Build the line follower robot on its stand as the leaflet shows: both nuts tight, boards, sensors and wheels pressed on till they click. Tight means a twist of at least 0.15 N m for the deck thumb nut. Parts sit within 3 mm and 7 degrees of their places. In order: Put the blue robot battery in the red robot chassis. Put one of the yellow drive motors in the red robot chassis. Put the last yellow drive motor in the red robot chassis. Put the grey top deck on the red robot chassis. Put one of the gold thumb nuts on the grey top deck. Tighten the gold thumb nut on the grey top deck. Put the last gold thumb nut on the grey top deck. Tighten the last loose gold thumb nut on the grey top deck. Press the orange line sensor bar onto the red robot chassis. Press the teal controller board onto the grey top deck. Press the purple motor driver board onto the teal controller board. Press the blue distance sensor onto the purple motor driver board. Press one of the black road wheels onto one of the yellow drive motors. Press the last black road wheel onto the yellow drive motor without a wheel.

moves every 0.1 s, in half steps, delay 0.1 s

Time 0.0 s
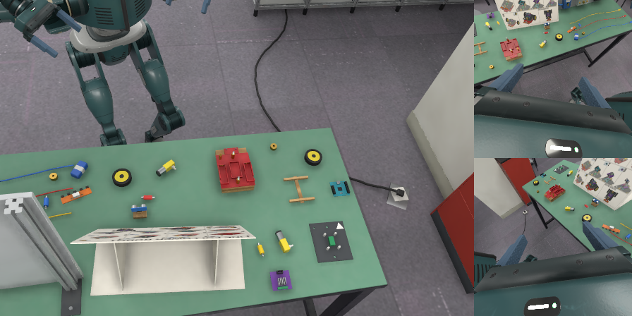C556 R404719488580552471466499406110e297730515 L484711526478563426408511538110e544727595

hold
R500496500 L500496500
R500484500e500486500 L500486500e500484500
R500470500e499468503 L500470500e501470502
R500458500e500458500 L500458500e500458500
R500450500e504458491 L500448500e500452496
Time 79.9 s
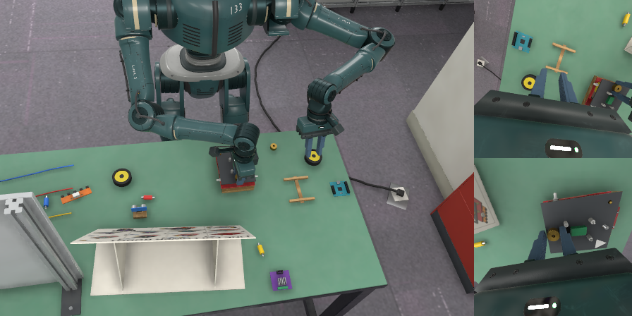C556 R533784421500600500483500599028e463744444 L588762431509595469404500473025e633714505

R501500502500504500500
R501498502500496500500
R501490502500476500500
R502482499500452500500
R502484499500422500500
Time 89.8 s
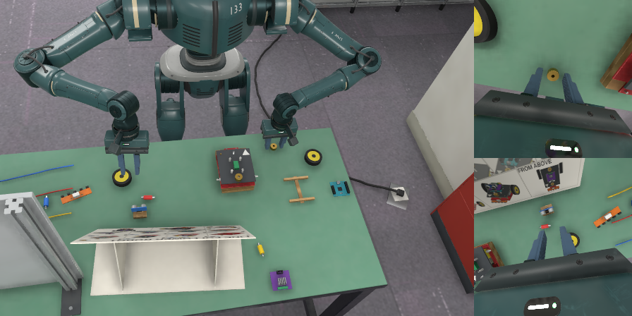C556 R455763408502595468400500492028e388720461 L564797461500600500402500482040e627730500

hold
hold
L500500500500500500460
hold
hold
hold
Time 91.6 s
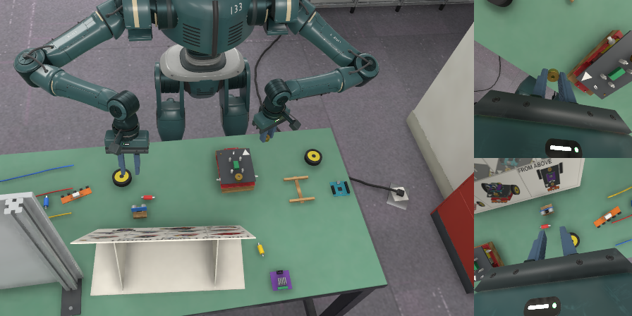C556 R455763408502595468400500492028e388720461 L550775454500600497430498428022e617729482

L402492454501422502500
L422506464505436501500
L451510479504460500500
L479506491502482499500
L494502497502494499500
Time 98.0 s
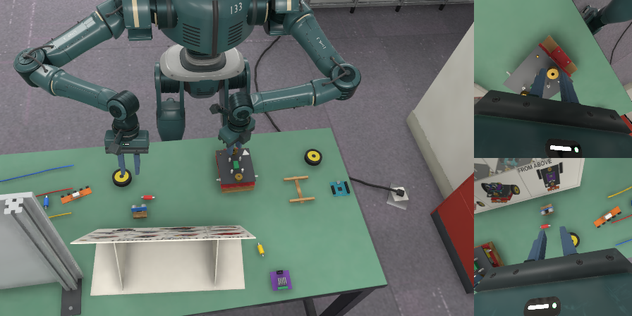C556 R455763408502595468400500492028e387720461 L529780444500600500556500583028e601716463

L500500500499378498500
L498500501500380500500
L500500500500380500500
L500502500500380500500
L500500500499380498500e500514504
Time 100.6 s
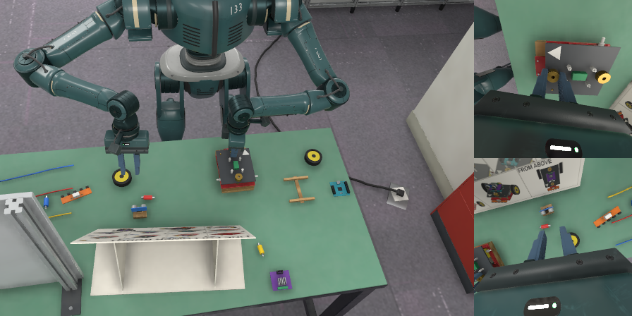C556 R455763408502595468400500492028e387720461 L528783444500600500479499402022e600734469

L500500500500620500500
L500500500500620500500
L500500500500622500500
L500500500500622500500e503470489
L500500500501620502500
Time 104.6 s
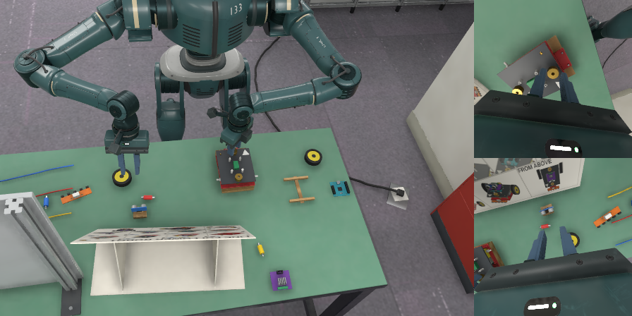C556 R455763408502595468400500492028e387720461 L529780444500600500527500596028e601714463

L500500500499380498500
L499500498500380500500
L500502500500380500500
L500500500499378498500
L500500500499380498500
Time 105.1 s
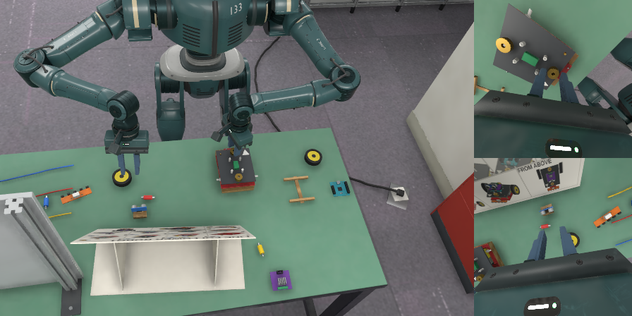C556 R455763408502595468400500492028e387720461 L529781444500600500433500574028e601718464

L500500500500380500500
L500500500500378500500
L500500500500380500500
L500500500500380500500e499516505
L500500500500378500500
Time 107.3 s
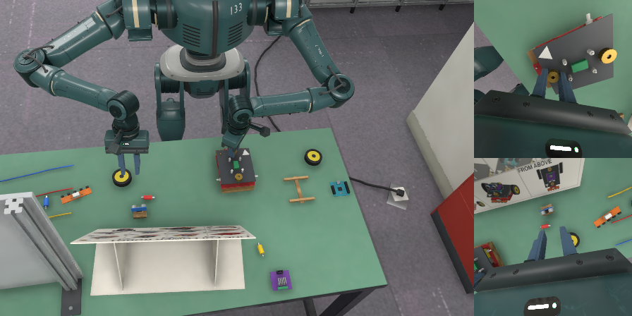C556 R455763408502595468400500492028e387720461 L529784444500600499438499422022e601727466

L500500500500620500500
L500500500501620502500e499472491
L500500500501622502500
L500500500500622500500
L500500500500620500500
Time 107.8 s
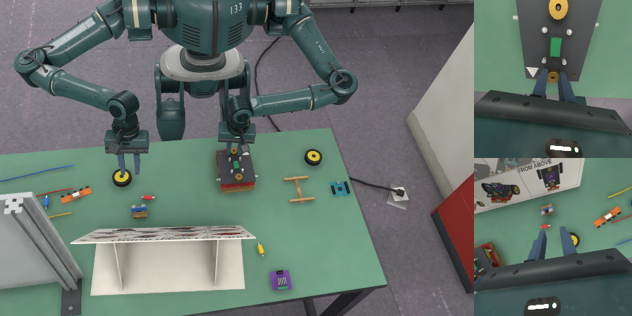C556 R455763408502595468400500492028e387720461 L529784444500600500402500521022e601720464

L500500500501622502500
L500500500501622502500
L500500500501620502500
L500500500501620502500
L500500500501620502500e500480496
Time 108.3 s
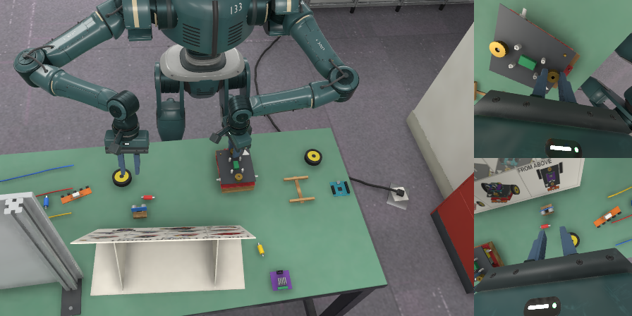C556 R455763408502595468400500492028e387720461 L529784444500600500488500599022e600716463

L500500500501620502500
L500500500500622500500
L500500500500622500500
L500500500500620500500
L500500500501620502500
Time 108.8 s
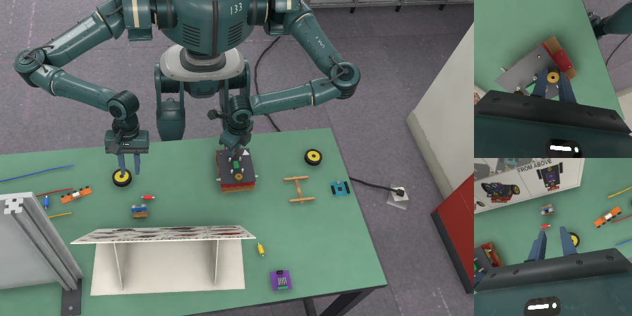C556 R455763408502595468400500492028e387720461 L529784444500600499577500564022e600712462

L500500500501620502500e495482496
L500500500500622500500
L499502498500620500500
L499502498500620500500
L500502500501620502500
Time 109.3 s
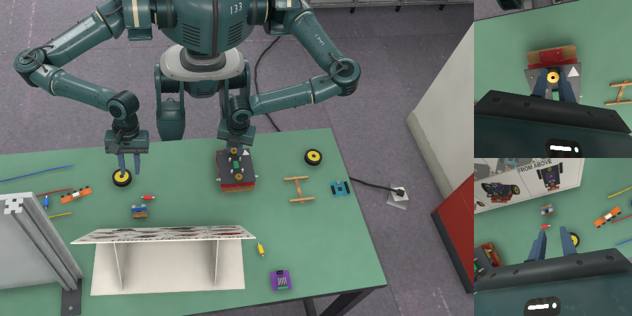C556 R455762408502595468400500492028e387720461 L529784444500600500591500459022e598707461

L500502500501614502514
L500500500500572500506
hold
hold
L500500500501496502500
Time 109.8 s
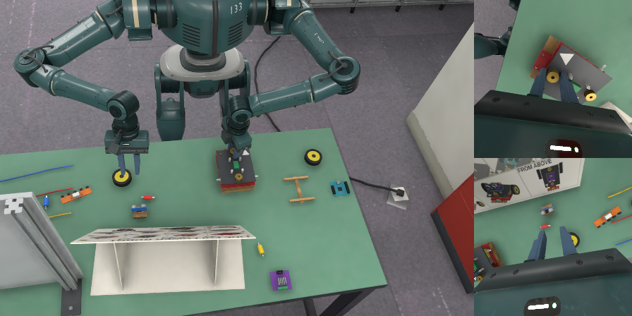C556 R455763408502595468400500492028e387720461 L529784444500600499547499412028e598706460

L500492500501476502500
L500482500500450500500
L500482500499418498500e500494500
L500490500499394498500e500498500
L500496500500384500500e501506502
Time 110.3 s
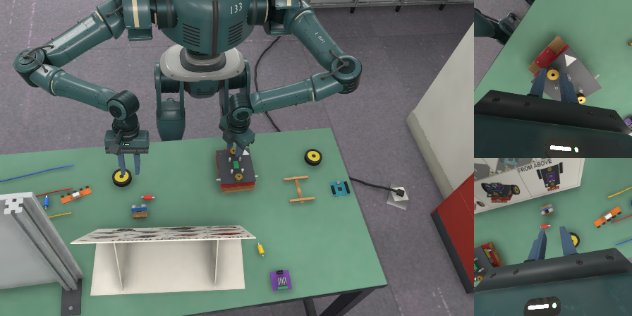C556 R455763408502595468400500492028e387720461 L529781444500600499587500451028e599705461

L500500500500380500500
L500502500500378500500
L500500500500378500500
L500500500500380500500e501510502
L500500500500380500500
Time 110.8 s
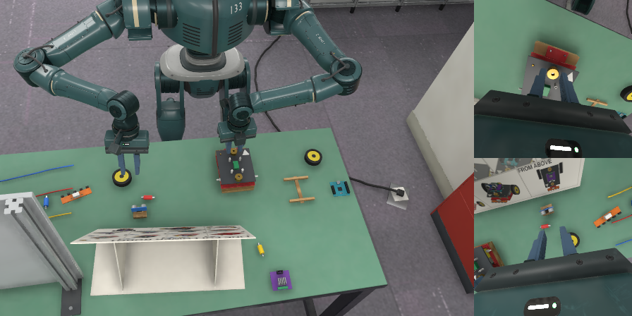C556 R455763408502595468400500492028e387720461 L528781444500600500588500547028e600709461

L500500500500380500500
L500500500500382500500
L500500500500380500500
L500500500499378498500e501510502
L500500500501380497500
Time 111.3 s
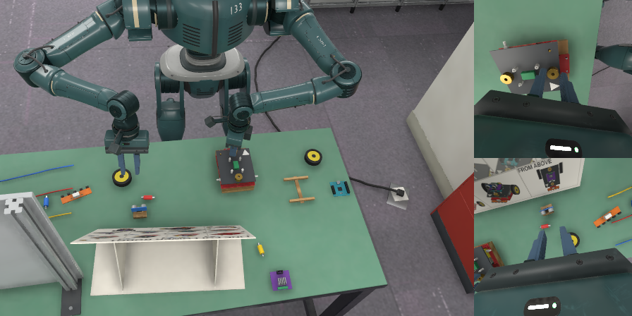C556 R455762408502595468400500492028e387720461 L529781444499600499496501600028e600712462

L498500501500380500500
L500500500500382500500
L500500500500380500500
L500500500500378500500e502512503
L500500500499380498500
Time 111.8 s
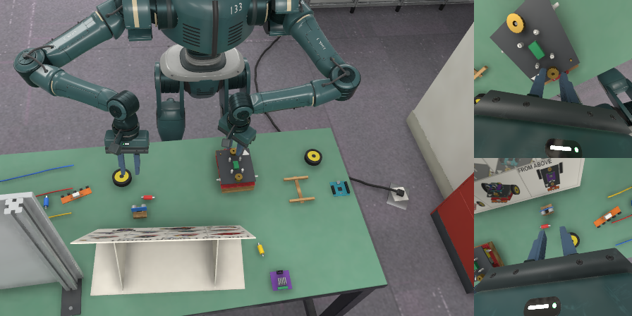C556 R455763408502595468400500492028e387720461 L528781444499600500409500540028e601717463

L500500500499380498500
L500500500500380500500
L500502500500380500500
L500500500500380500500
L500504500500378500500e500514504
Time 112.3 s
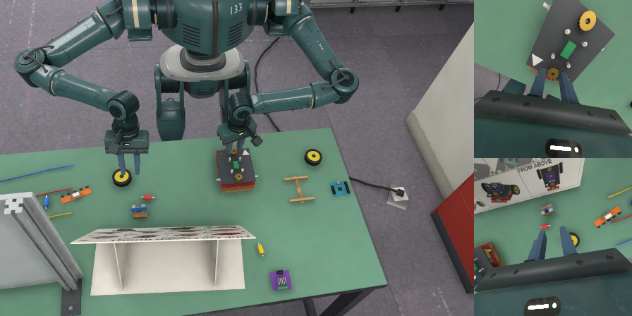C556 R455763408502595468400500492028e387720461 L528781444500600499423499436028e601722465

L500506500502382499500
L500514500502406499500
L500518500500434500500
L500514500500464500500
L500506500500488500473
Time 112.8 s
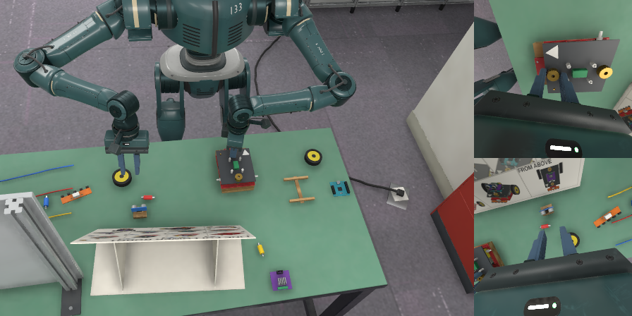C556 R455763408502595468400500492028e387720461 L529784444500600500498500400028e601727466

hold
L500500500
hold
hold
hold
L500500500500550500500
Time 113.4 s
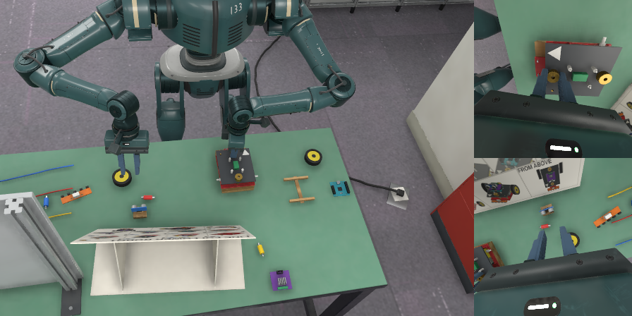C556 R455763408502595468400500492028e387720461 L528784444500600500499500400022e601727466

L500500500500598500500
L500500500500620500500
L500500500500620500500
L500500500500620500500
L500500500501620502500e500474493
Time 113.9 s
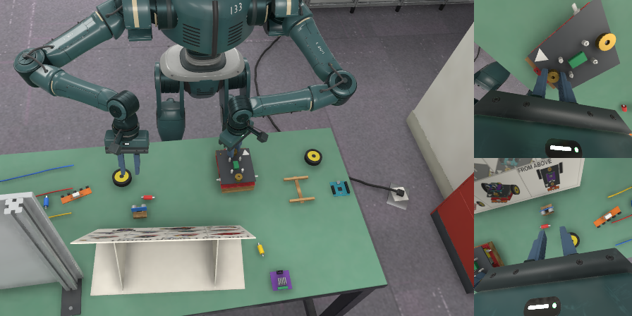C556 R455763408502595468400500492028e387720461 L529784444500600500420500439022e600722465

L500500500501620502500
L500500500500620500500
L500500500498620501500
L500500500499620503500
L500500500501620502500
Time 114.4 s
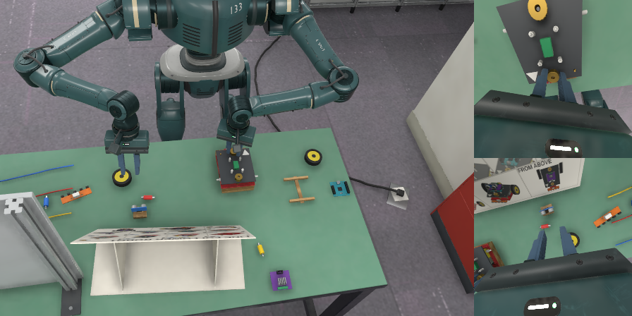C556 R455763408502595468400500492028e387720461 L529784444500600499416500554022e600716463

L500500500500622500500
L498500501500620500500e496478493
L498500501501620502500
L500500500501620502500
L500500500500622500500
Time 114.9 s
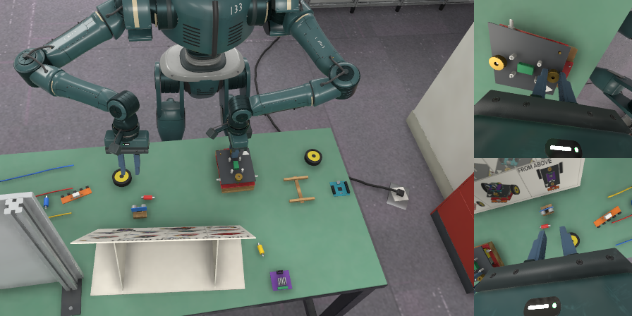C556 R455763408502595468400500492028e387720461 L529784444500600499500501600022e600712462

L500500500500622500500
L500500500500620500500
L500500500500620500500
L500500500500620500500e495482496
L500500500500622500500
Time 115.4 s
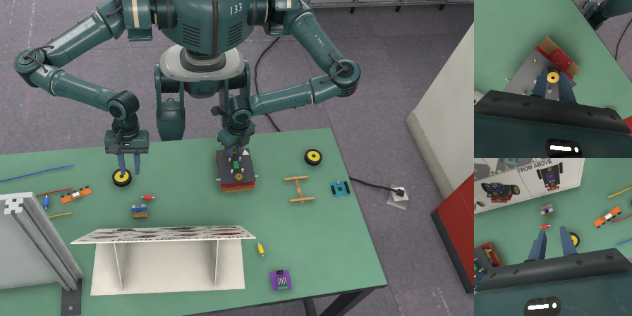C556 R455762408502595468400500492028e387720461 L529784444500600499590501543022e599708461

L500500500500620500500
L500500500500620500500
L500500500500620500500
L500500500500618500500
L500500500501612502514
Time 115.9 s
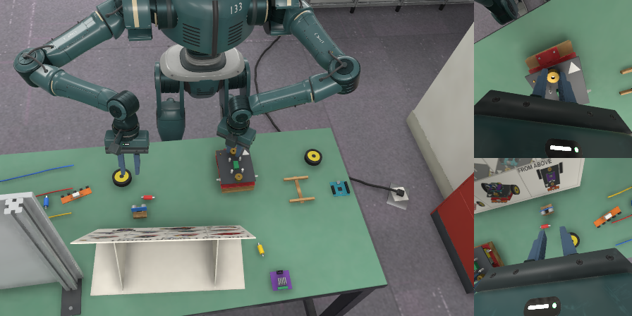C556 R455763408502595468400500492028e387720461 L528784444500600499579500439022e598705460

L500500500500572500506
L502498499500524500500
L500490500500482500500
L500482500500450500500e503490501
L500484500500418500500e500492500
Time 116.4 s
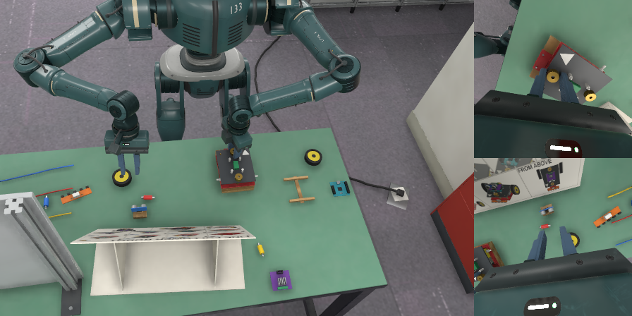C556 R455763408502595468400500492028e387720461 L529783444499600499556500417028e598703460

L500490500502396499500e500498500
L500496500502384499500
L500500500500382500500
L500500500499380498500
L500500500500380500500
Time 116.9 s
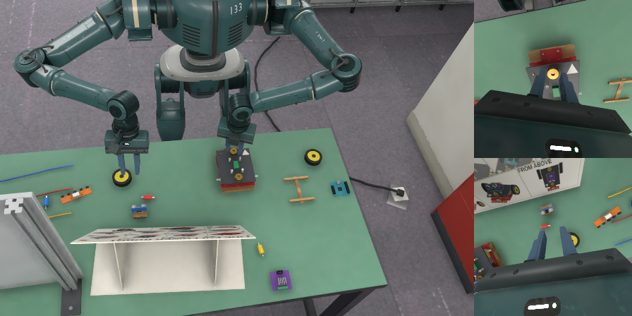C556 R455762408502595468400500492028e387720461 L529781444500600500600500501028e599705461

L500500500500380500500
L500500500500382500500
L500500500500382500500e501508502
L500500500499382498500
L500500500499380498500
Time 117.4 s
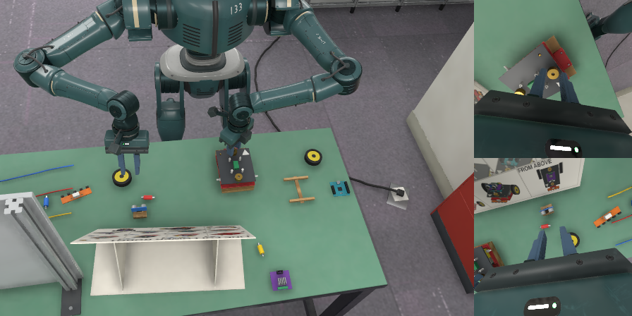C556 R455762408502595468400500492028e387720461 L529781444500600499543501590028e599707461

L500502500500380500500
L500500500500380500500e501510502
L500500500500380500500
L500500500500382500500
L500500500500382500500
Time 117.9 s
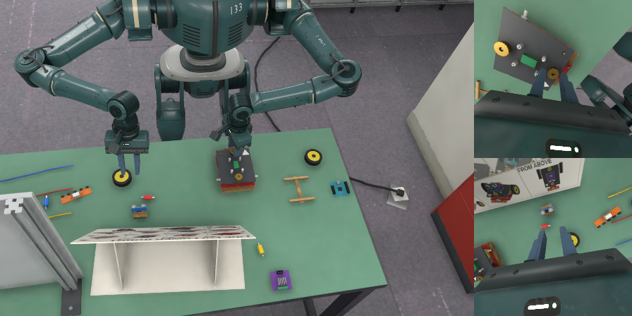C556 R455763408502595468400500492028e387720461 L528781444500600500438500579028e600711462

L500500500500382500500
L500500500499382498500e501510502
L500500500499380498500
L500500500500380500500
L500504500500380500500
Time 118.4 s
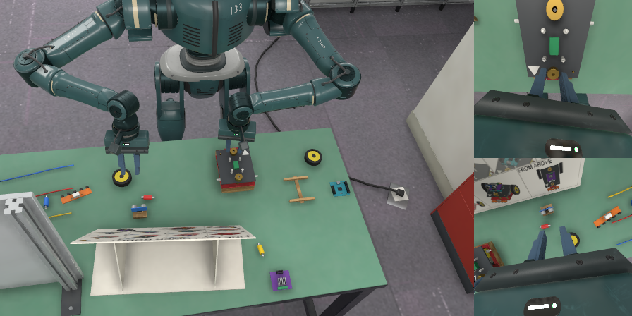C556 R455763408502595468400500492028e387720461 L529781444500600499404499471028e601715463

L500508500500384500500
L500514500500406500500e500518504
L500516500500434500500e499512503
L500512500500464500500
L500506500500488500473
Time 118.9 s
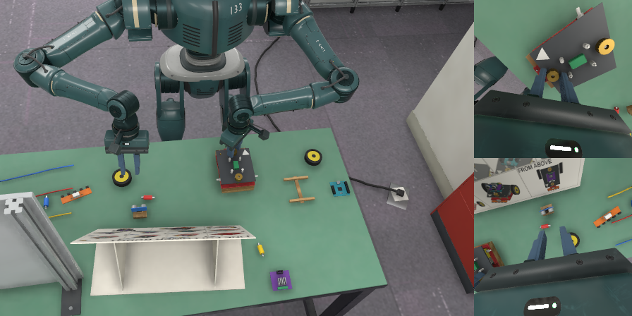C556 R455762408502595468400500492028e387720461 L529784444500600499448499414028e601720464

hold
hold
hold
hold
hold
L498500501500548500500
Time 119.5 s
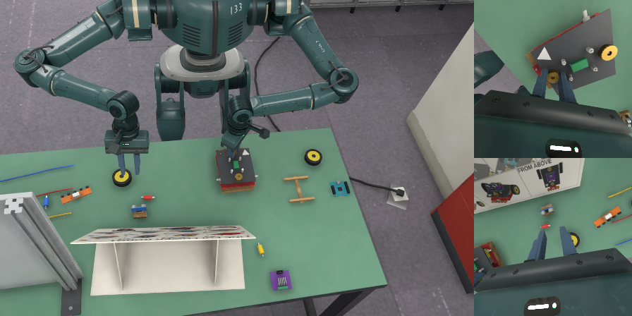C556 R455763408502595468400500492028e387720461 L529784444500600499450499413022e601720464

L498500501500596500500
L500500500500614500500
L500500500500618500500
L500500500500618500500e496478493
L500500500500618500500
